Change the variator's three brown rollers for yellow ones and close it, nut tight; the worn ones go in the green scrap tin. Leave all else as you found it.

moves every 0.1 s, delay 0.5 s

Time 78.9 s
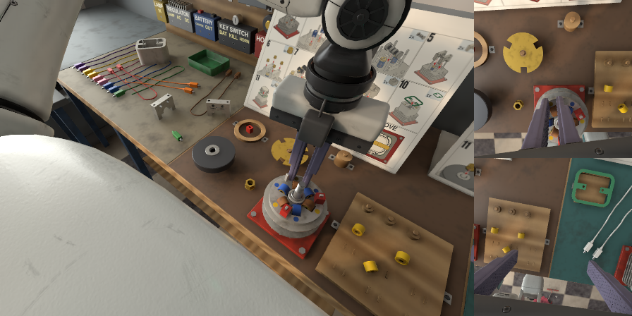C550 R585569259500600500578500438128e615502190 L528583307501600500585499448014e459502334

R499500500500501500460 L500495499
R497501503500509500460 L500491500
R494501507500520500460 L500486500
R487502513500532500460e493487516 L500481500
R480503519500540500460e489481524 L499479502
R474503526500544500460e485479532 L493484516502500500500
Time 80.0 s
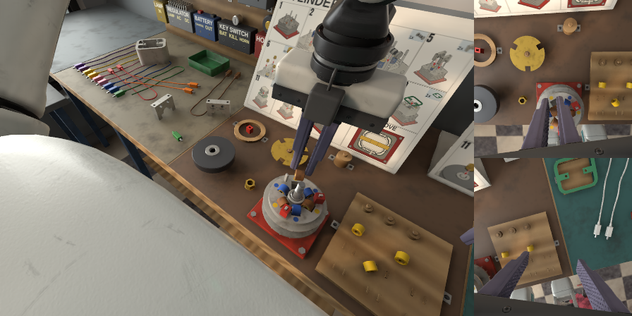C550 R576571267500600500528500404088e610495201 L527573309501600501585500448014e456499333

R474511526501536501500e474492530 L476501564509500499500
R481514520501526501500 L475502564509500499500
R490521511501514501500 L475503565509500500500
R497527503 L476505565509500500500e482510499
R500526500 L477506564508500499500e484510499
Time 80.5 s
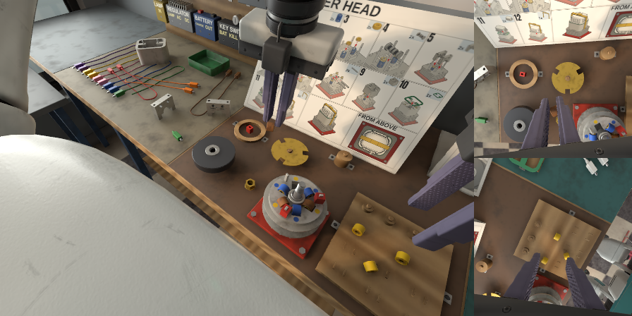C550 R559574284501600499447500415047e595485222 L515571340503599513585505448014e439504335

R500520500 L476506564509500499500e485511499
R500514500 L476509565509500499500e490513501
R500508499 L477510565509500499500e494512502
R500504500 L477511564509500499500e497511502
R500501500 L477512563509500499500e501511503
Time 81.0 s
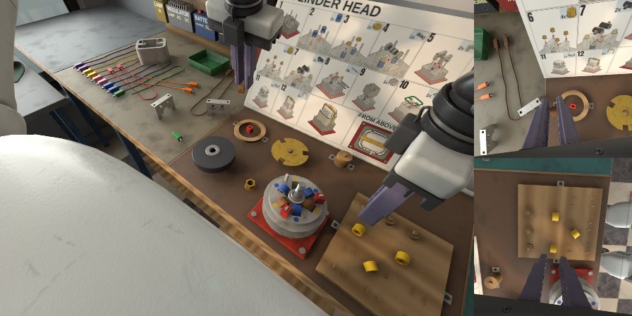C550 R554585290500600500428500430024e590487231 L502573375504596527585511449014e427510335

L477514563508500498500e505512505
L478515562508500498500e509512506
L481515555508500499500e512513507
L485514545507500499500e513513507
L491510531505500499500e512507505
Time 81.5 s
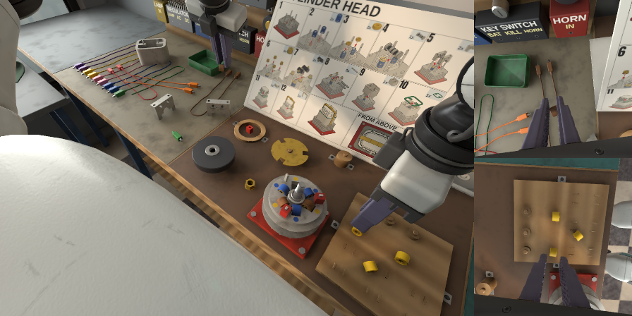C550 R554589290500600500428500430024e590489233 L488579409506591541586517451014e425517336

L496506519504500499500e508506504
L500502509e503503501
hold
hold
hold
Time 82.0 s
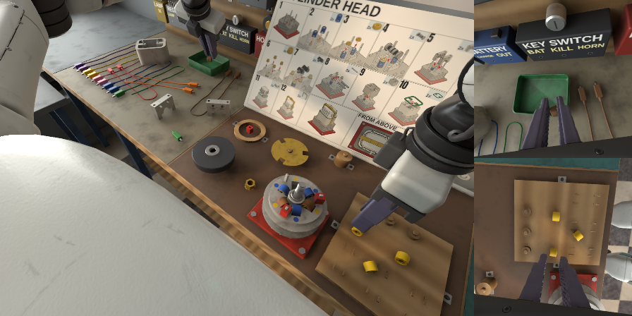C550 R554589290500600500428500430024e590489232 L478587435507586550586520453014e431523339

R500503501500501500500 L501503499
R500506501500502500500 L501506499
R500509500 L500511499
R500511500 L500513499
R500511500 L500514499
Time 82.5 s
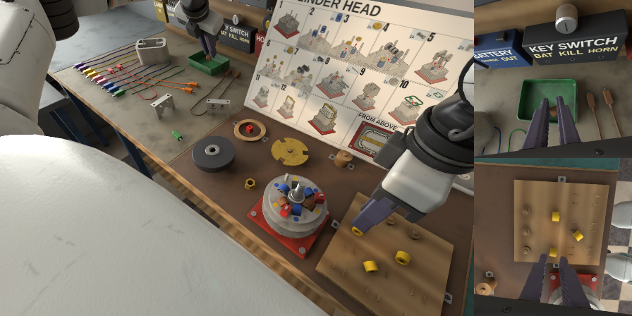C550 R554589290500600500429500430024e590489232 L478587438508585552586521454014e431523340

R500510500 L500513500
R500508500 L500509500
R500505500 L501506500
hold
hold
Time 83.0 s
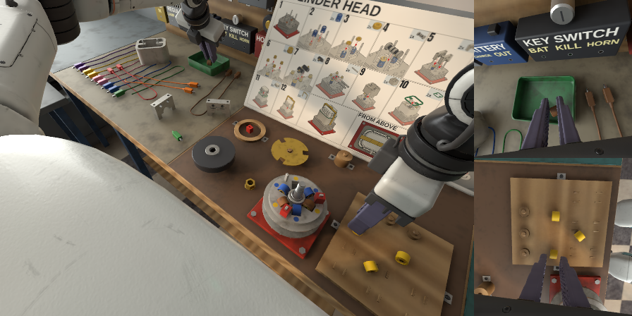C550 R554594290500600500427500431024e590490234 L478593437508585552586521454014e431526340

R500500500500500499486 L500499500500500500507
hold
L500500500
hold
hold
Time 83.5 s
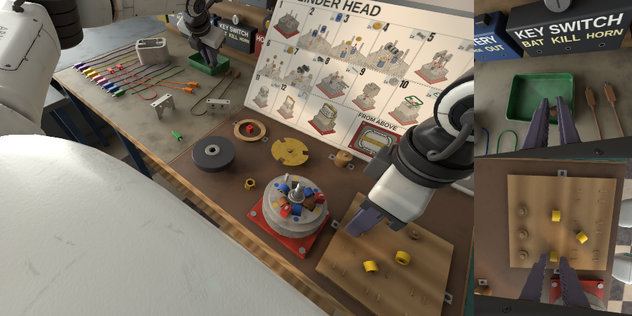C550 R554596290500600500427500431024e590491235 L478596437508585552586521454014e431527340

hold
hold
R500497500 L500497500
R500494500 L500493500
R500488500 L500486500
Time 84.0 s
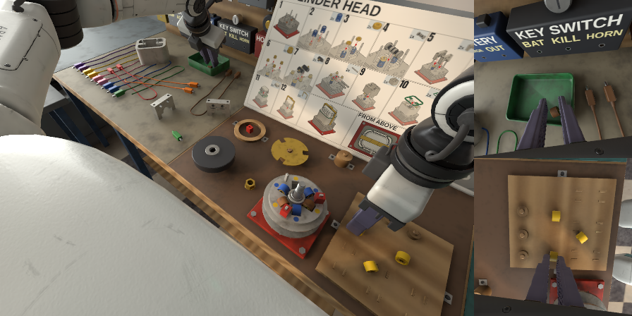C550 R554596290501600500427500431013e590491236 L478596437508585552586521454021e431527340

R500483500500499500500 L500481498500500501503
R499482500500490500500e501494494 L502483485497501502500
R497482501500479500500e503498496 L505488468494503502500
R493477503499466500500e504502497 L511492451491505503500
R490472504499456500500e504504499 L517494439489506505500
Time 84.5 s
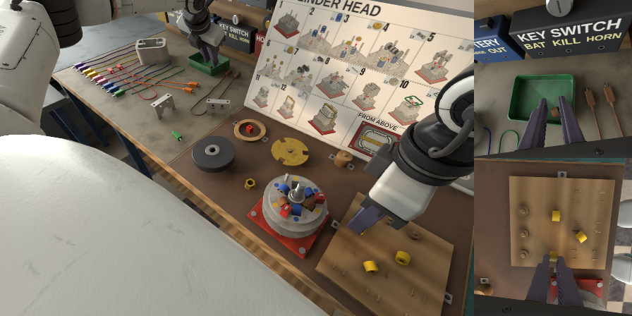C550 R554594290501600500427500431013e590490234 L478593437508585552586521454021e431526340

R486470506500452500500e501503503 L521496434487506505500
R483471508500451500500e498504507 L523498433486507505500
R479475509499451500500e494505512 L524500433486507504500
R476478510499451500500e491506515 L526502433486507504500
R473481511500451500500e488506518 L527503433486507504500e513491502
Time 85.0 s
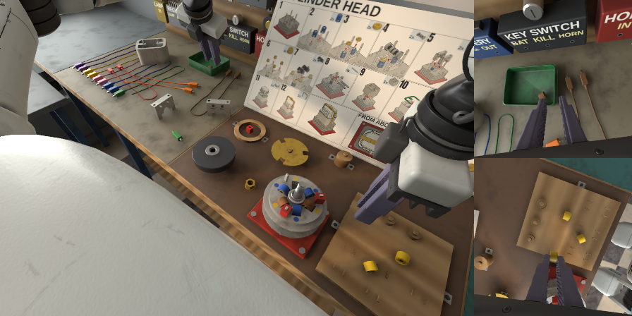C550 R551581291500600500468500405013e592490232 L483586417506591542582520446024e425521337

R472485512500451500500e486508519 L528506434486507503500e516492503
R471491512500451500500e484509520 L527509440487507503500e518496504
R472497512500452500500e484511520 L525511448488507502500e520499505
R479502509500461500500 L521513462491506501500
R487507506500472500500 L516513477494505501500
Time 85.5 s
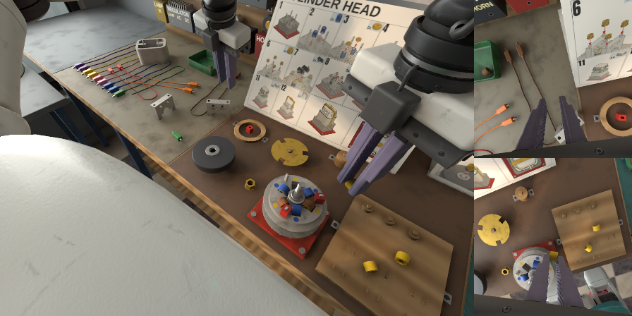C550 R539568296500600500556500417013e588493239 L496586382502598519573511432024e427516337

R493511503501485501500 L509511489
R498513501 L503509496
R500510500 L500506499499500499500
R500506500
R500503500
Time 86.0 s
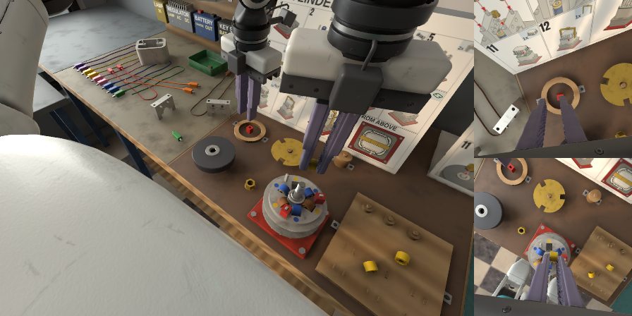C550 R527567301501600499598499479013e581498249 L508592358499600501564501423024e436516339

hold
hold
R499502499 L500503500
R499505499 L499506500
R499509499 L499510500
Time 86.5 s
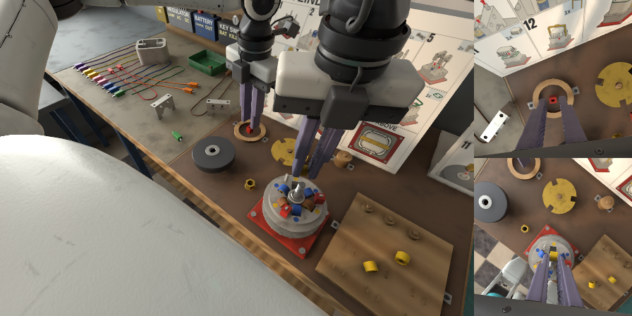C550 R526571301500600500599500483013e581500250 L509594357500600500564500423024e436517339

R499511499 L500511500
R500513500 L500509500
R500514500 L500506500
R500513500
R500510500
R500507500
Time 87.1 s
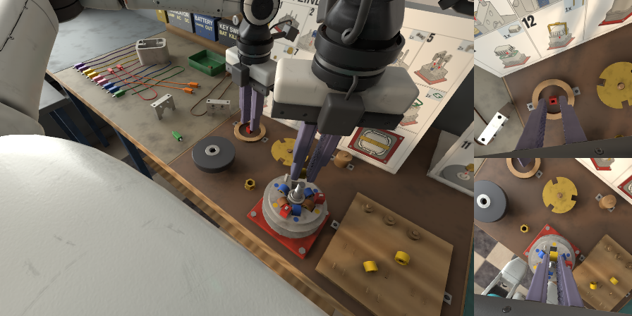C550 R526574301500600500599500483013e582502250 L508597357500600500564500423024e436518340

R500504500
hold
hold
L500500500500500500486
hold
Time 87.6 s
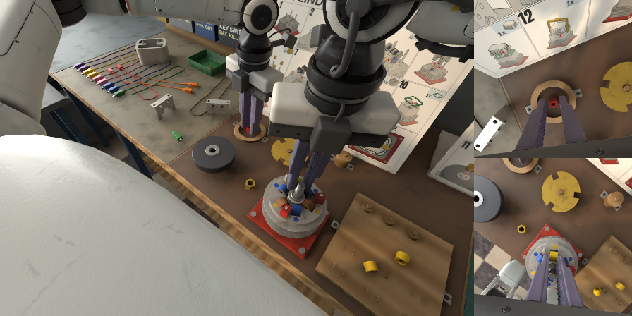C550 R526580301500600500599500483013e582504251 L508600357500600500564500423024e437519340

hold
hold
hold
hold
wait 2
R500500500500500500510
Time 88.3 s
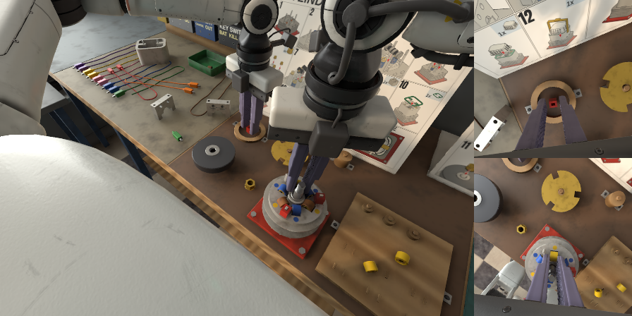C550 R526581301500600500599500483013e582505252 L508599357500600500564500423014e437519340

R500500500500500500503
R500499500
R500497500
R500493500
R500488500e497492497 L500498500
R500483500 L500496500
R500479500 L500493500
R506479495 L501489498500501500500
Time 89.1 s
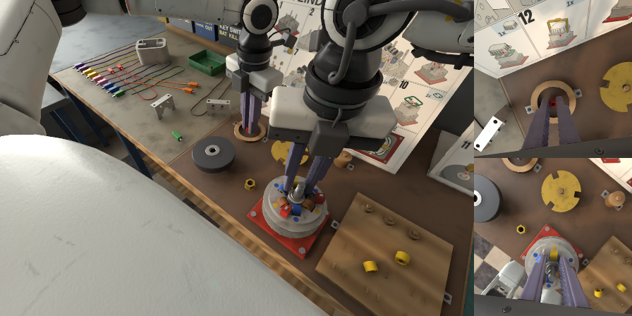C550 R526581301500600500599500483023e582505251 L508599357500600500564500423014e437519340

R518485487 L502485493500503500500e501490498
R531491478 L504479483500505501500
R542495470 L508472471500507501500
R548498465e539500460 L511469459500509500500
R550500464e537502456 L513469450500509500500
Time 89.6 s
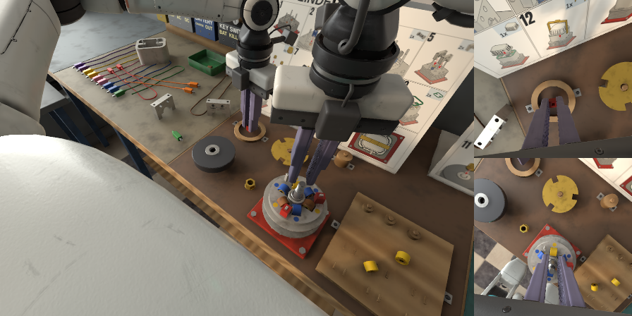C550 R526572301500600500599500483016e582500249 L509597357500600500563500423014e436518339

R549500464e534506454 L514472445499509500500
R550501464e531510452 L515476442499509500500
R550501464e527512449 L515481443499509501500
R550501464e522514449 L514486446499509501500
R546501467e517515452 L511493455499508500500
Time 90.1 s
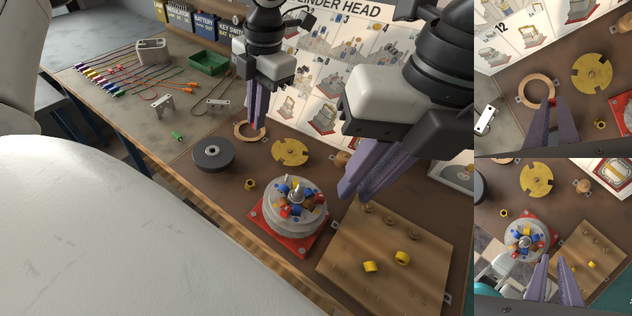C550 R546569286500600501599501483016e602500230 L512584342500600501553500415014e438510337

R539501472e511513459 L508499468499506499500
R529500479 L505504482
R519499486 L502507493499501500500
R511500493 L501507499
R504500498 L500504500
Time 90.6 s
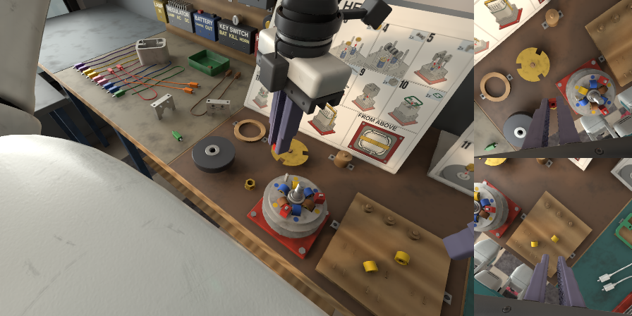C550 R573569267499600501599501483016e616507201 L520573312499600501538501408014e450500334

hold
hold
hold
hold
hold
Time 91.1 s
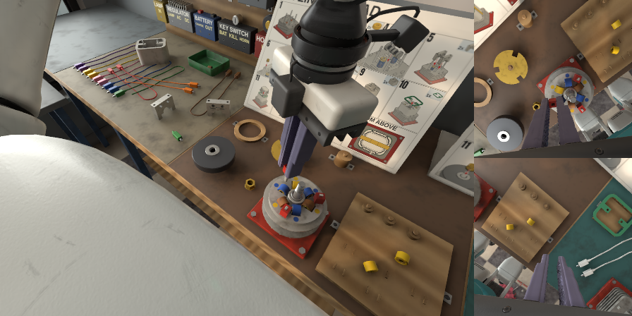C550 R585569259500600501599501483016e618510191 L522575306500600500535500406014e453500334

L501501501
L501502501500499500500
L501503501
L500504500
L500506500
L500506500
L500506500
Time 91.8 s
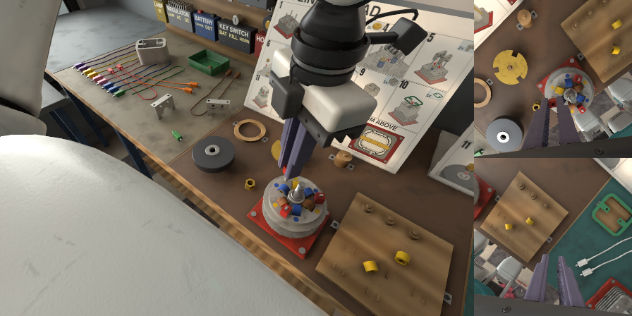C550 R585569259500600500599500483016e618510191 L522575306500600500535500406014e453501334

L500505500
L500505500
L500506500
L500506500
L500504500
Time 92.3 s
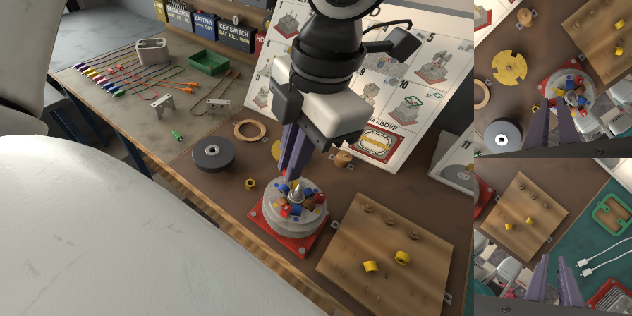C550 R585569259500600500599500483016e618510191 L522578306500600500535500406014e454502335

hold
hold
L500500500500500500510
L500500500500500500508
hold
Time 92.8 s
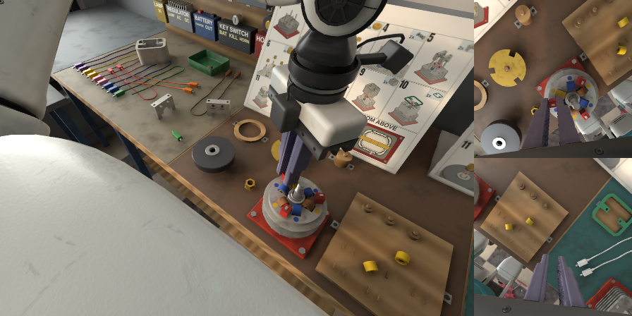C550 R585569259500600500599500483016e618510191 L522581306500600500535500406014e454503335

hold
hold
L500498500e499496498
L500496500
L500492500
L500489500500501500500
